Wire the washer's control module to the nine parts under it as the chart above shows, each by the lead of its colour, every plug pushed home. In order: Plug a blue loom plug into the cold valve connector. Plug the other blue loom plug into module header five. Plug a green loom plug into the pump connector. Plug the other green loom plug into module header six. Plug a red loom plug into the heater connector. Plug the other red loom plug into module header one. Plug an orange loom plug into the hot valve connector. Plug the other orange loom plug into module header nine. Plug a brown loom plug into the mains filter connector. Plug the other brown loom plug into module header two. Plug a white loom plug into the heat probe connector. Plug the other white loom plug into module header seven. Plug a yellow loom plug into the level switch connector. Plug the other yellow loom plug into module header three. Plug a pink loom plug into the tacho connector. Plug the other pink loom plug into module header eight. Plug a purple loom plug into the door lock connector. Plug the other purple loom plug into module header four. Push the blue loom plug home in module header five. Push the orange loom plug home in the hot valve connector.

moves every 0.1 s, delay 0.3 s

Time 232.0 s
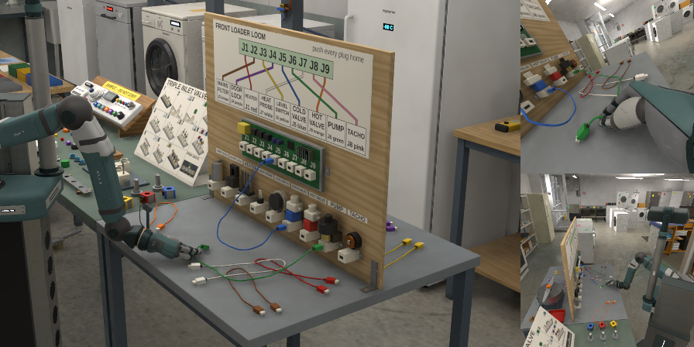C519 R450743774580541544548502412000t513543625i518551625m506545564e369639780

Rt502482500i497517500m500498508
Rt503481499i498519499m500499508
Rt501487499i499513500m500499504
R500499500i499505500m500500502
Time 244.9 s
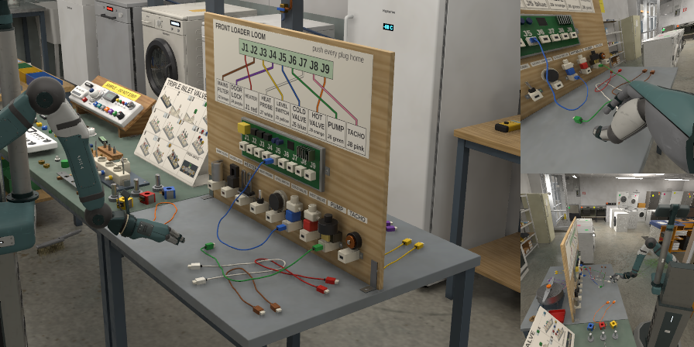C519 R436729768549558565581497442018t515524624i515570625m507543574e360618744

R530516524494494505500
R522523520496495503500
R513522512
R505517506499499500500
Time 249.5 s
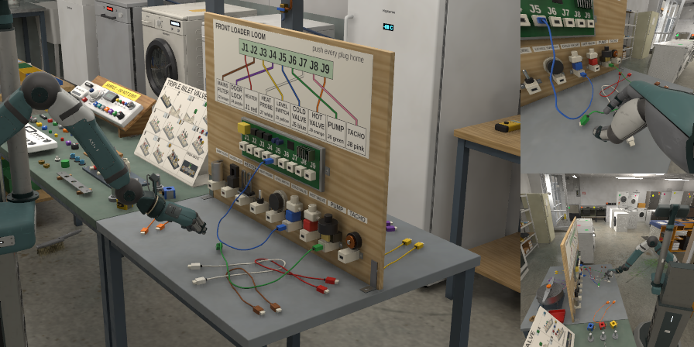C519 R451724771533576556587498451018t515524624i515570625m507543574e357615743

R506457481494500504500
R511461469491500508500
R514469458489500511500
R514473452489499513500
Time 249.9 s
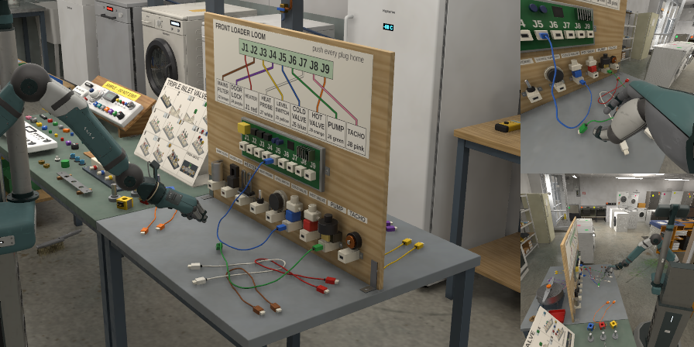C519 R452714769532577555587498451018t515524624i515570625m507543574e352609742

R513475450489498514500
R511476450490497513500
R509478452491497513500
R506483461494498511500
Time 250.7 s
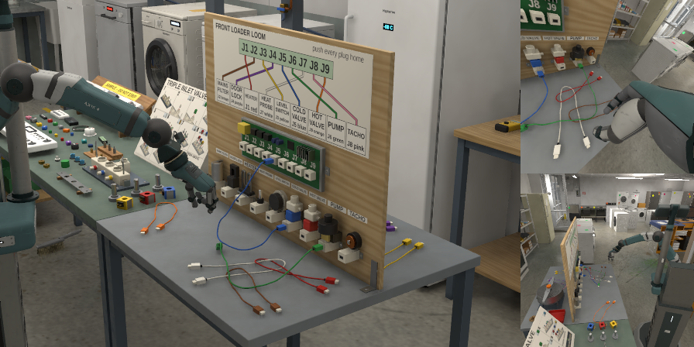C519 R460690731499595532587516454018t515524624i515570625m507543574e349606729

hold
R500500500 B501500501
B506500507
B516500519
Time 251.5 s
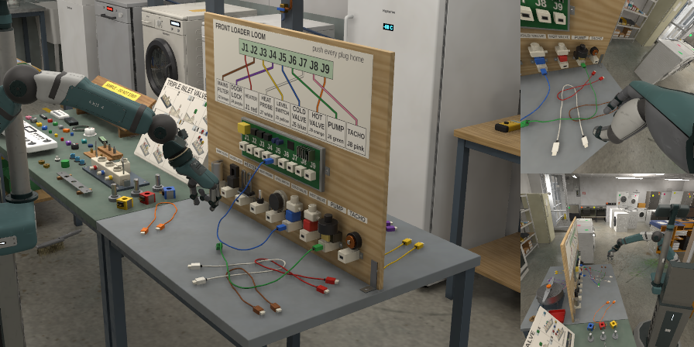C519 R461689733495595530589517458018t515524624i515570625m507543574e352607727

R500500502 B559502566
B560503569
B560503570
B556502565
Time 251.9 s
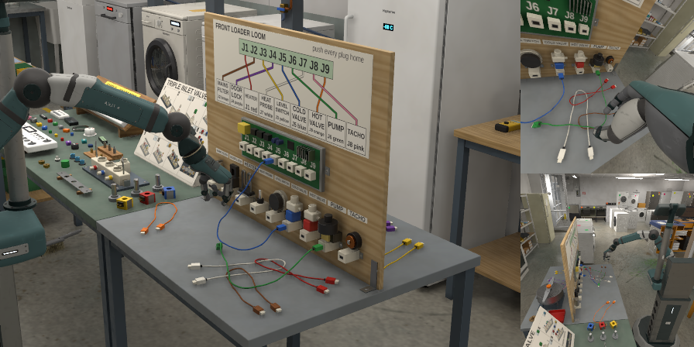C519 R469689742490595529595518476018t515524624i515570625m507543574e361607718

B550502558
B542501551
R499500501 B532501539
B521500525
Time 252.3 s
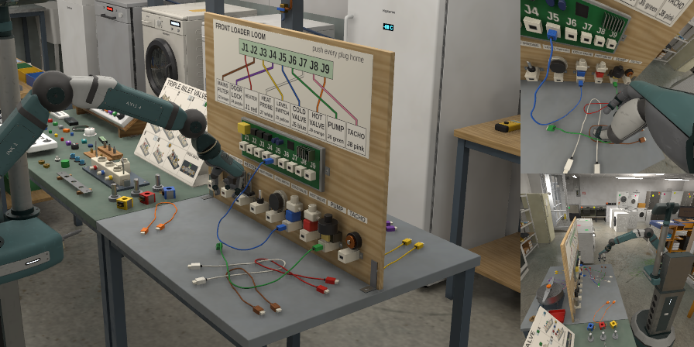C519 R474689754485595527598518493018t515524624i515570625m507543574e375607709

B509500511
R499499499
hold
hold
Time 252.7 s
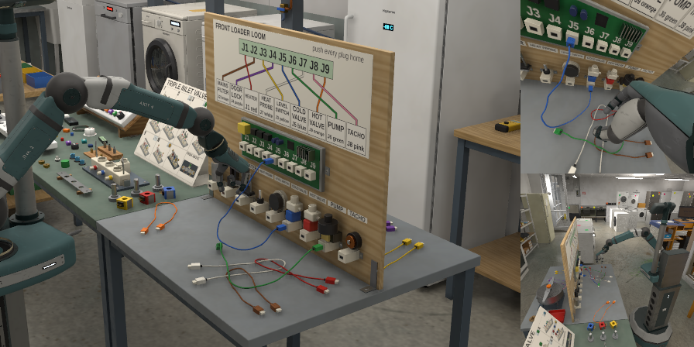C519 R477689761481595524598518505018t515524624i515570625m507543574e383607705

hold
hold
hold
R500500500
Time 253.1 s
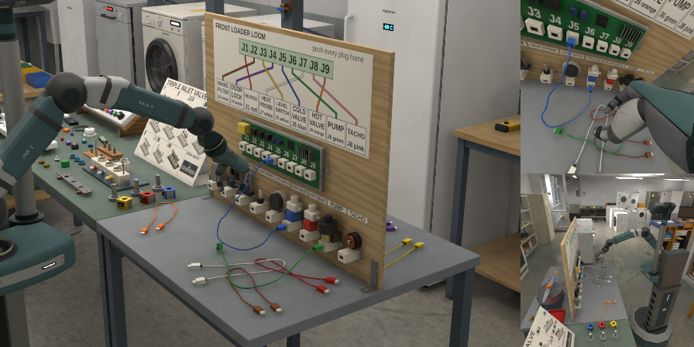C519 R477689761482595524598518505018t515524624i515570625m507543574e383607705

hold
hold
R495509503501499498500
R489520507502498496500
R483531512503496495500
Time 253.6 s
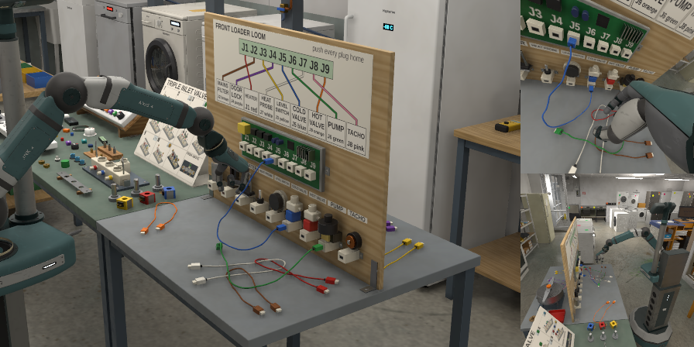C519 R477689762482595524598518506018t515524624i515570625m507543574e383607705

R479538515503495493500
R478542516504495492500
R478541515504495493500
R482533513503496494500
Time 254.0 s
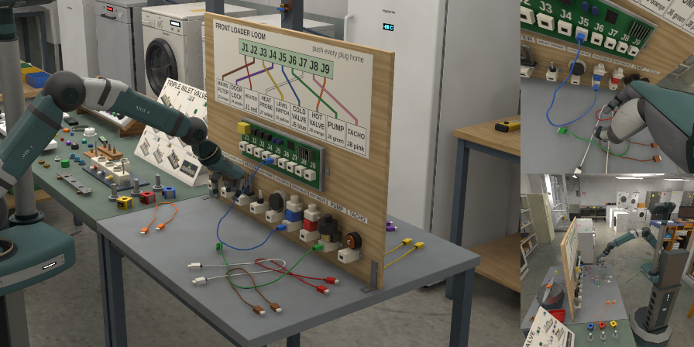C519 R474695764485595526599514508018t515524624i515570625m507543574e382606706

R487523509502497496500
R492512505501498498500
hold
hold
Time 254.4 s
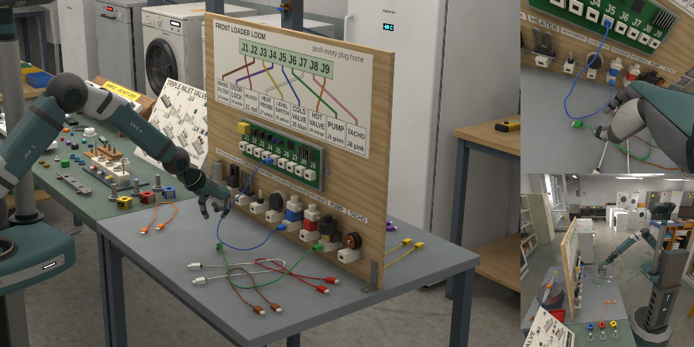C519 R465714771494595530599501517018t515524624i515570625m507543574e382609710

R500500500
R501502501
R502511505501500500500
R504521510
R506530514501500501500
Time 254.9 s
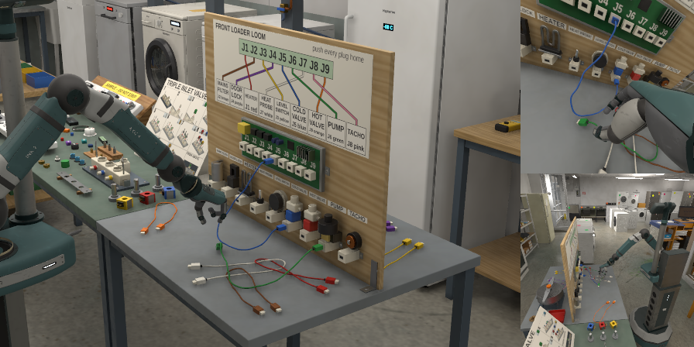C519 R463717773495595531598499519018t515524624i515570625m507543574e383609712

R507535516501500501500
R505534514
R502531511501499500500
R500523506
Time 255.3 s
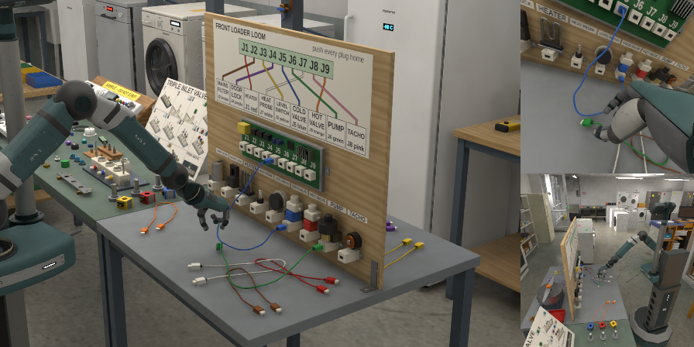C519 R464725777494595532598500519018t515524624i515570625m507543574e387615716

R499514503
R499506501
R500502500
hold
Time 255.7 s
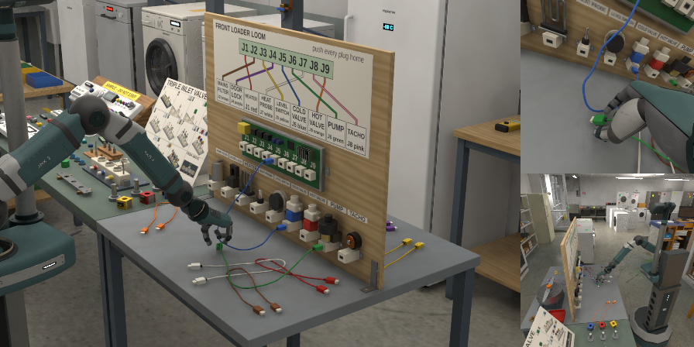C519 R466737781493594532598500520018t515524624i515570625m507543574e393625721

hold
Rt500504500i501494500
hold
Rt500504500
Rt500504500i500494500
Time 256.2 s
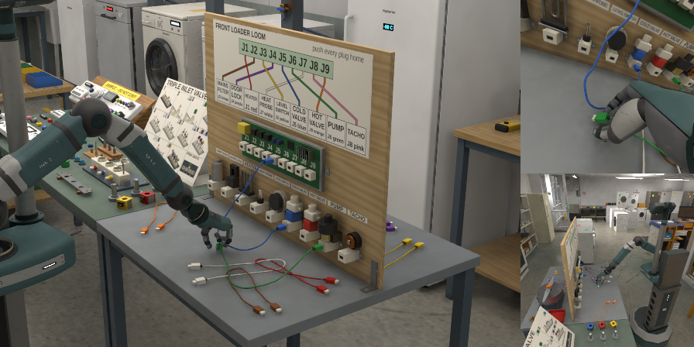C519 R466740782493594533598500520018t515524624i515570625m507543574e393626721

Rt500504500i500495500
Rt500504500i500495500
Rt500501500i500498500
Rt500502499i501495498
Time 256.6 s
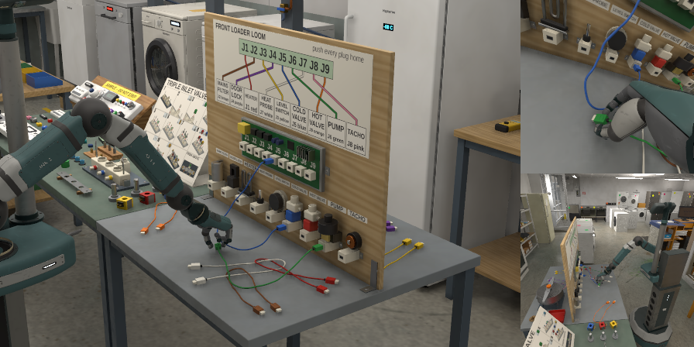C519 R466740782493594533598500520010t516528624i516564626m507543574e393626721

Rt500506498i501491497m500500498
Rt501510497i502489496m500500497
Ri501491497m500500497
Rt501510497m500500497
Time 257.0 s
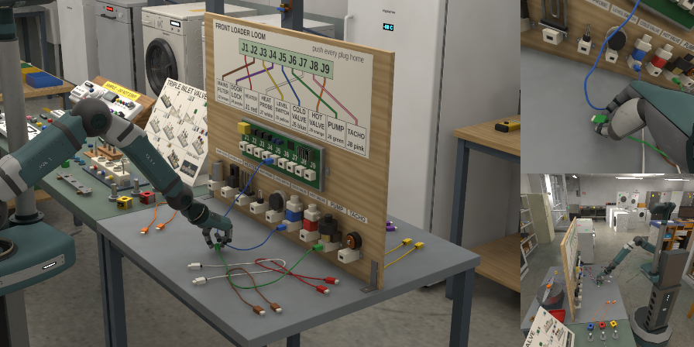C519 R466740782493594533598500520007t516530624i516561626m507543574e393626721

R501500500i501491497m500500497
R502500500m500500497
R503500500t500509498m500500497
hold
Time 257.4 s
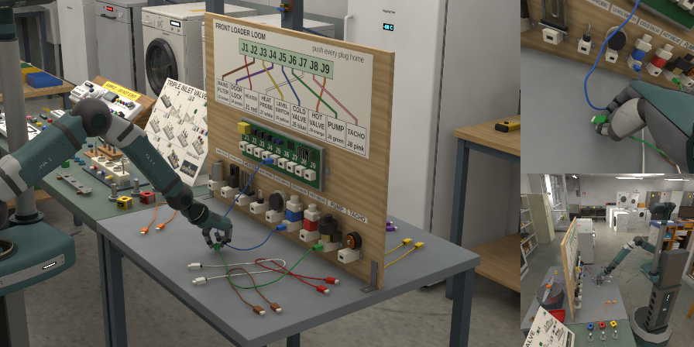C519 R466740782493594533598500520006t516530624i516559625m507543571e393626721

R502499500m500500497
hold
Rm500500497
hold
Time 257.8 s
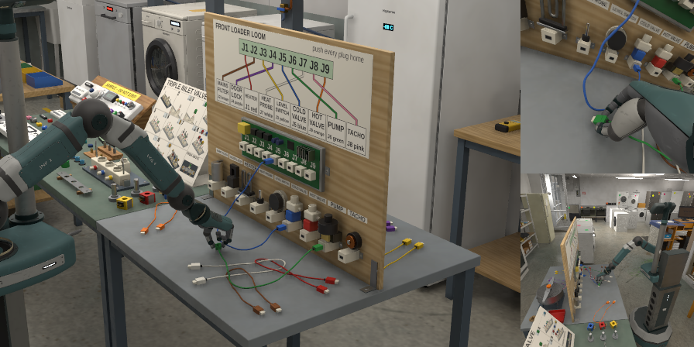C519 R467740782493594533598500519006t516531624i516559625m507543567e394627721

hold
R496496495t501514496i502486495m500501499
R492490489501501500500t502517495i503484494
R487480480502503500500i503483494
R484470474504506500500
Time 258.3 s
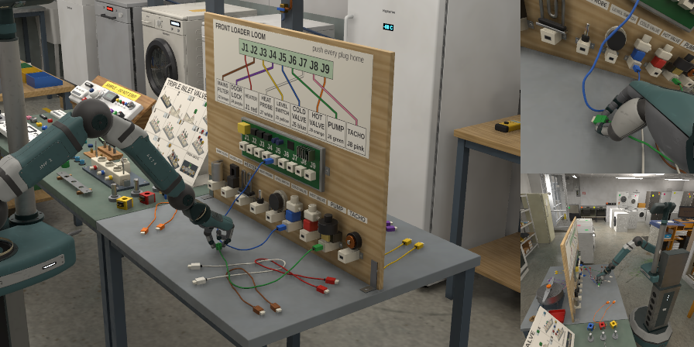C519 R467740782493594533598500519006t515531624i516559625m507544564e394627721

R490458475511512498500
R499450479518517498500
R506449484522518498500
R510450488523518498500
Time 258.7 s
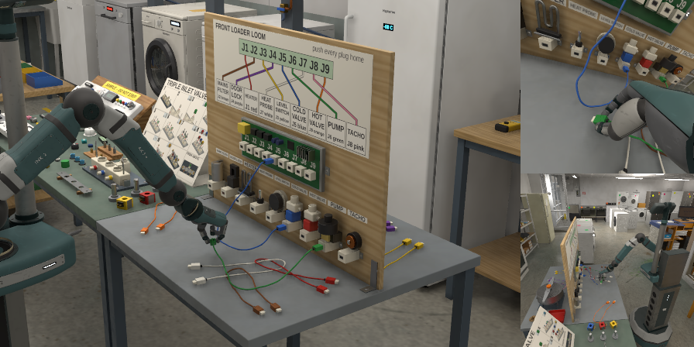C519 R462732775496593536599499514005t515532624i516559625m507544563e389617716

R512450490525517498500
R512450491526516497500
R511451491527514497500
R511451490527513498500
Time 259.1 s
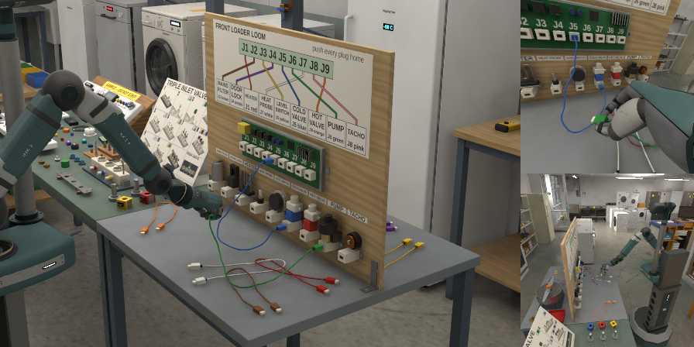C519 R464709768512578562599495487005t515532624i516559625m507544563e380605707

R512451491527511498500
R512454492527510498500
R510461493523507498500
R508471494517505498500
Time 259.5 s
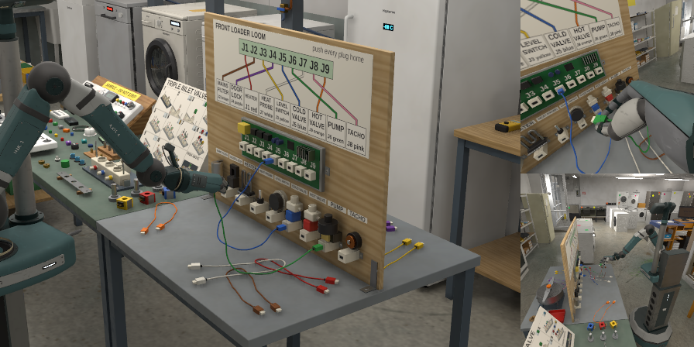C519 R470686765531547582593501464005t515532624i516559625m507544563e374599701

R505484497510502499500
hold
hold
R500501499500500500500
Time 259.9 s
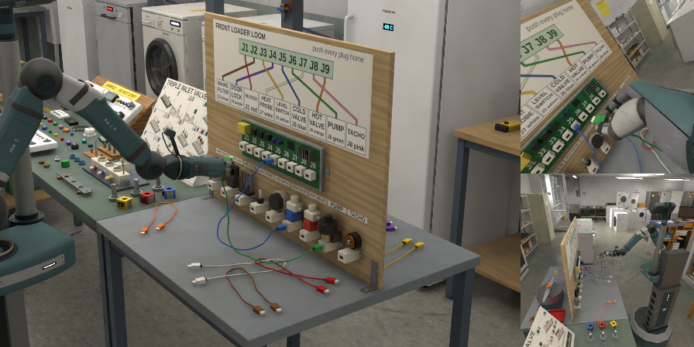C519 R474668762542517589589511456005t515532624i516559625m507544563e371597699

R499500499
hold
B495500494
R500500500 B487500482
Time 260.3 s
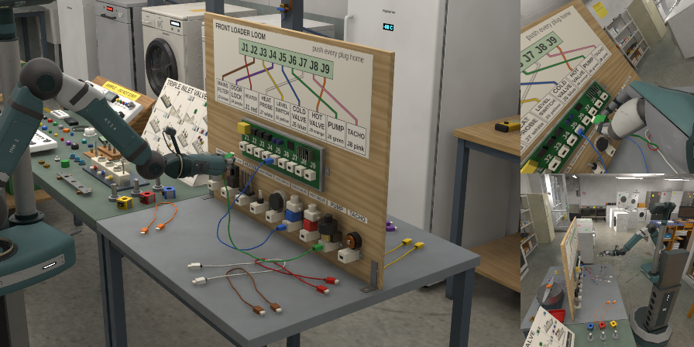C519 R475667762542514590589512456005t515532624i516559625m507544563e371597699

B477501469
R499499500 B469501457
R500500499 B461502448
R500500499 B455503439
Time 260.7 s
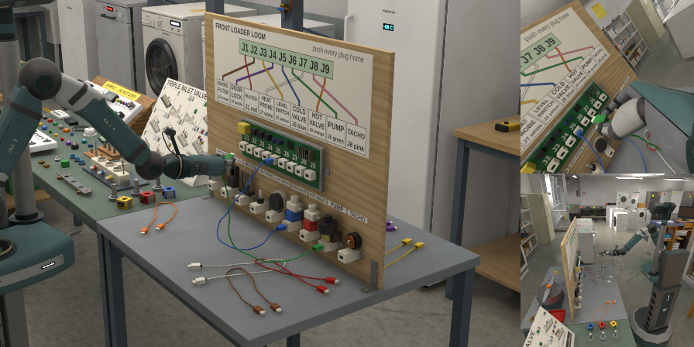C519 R475667760544514589588513454005t515532624i516559625m507544563e369597699

B450503432
R500500500500500500500 B446504428
R500500500 B443504424
B443504425
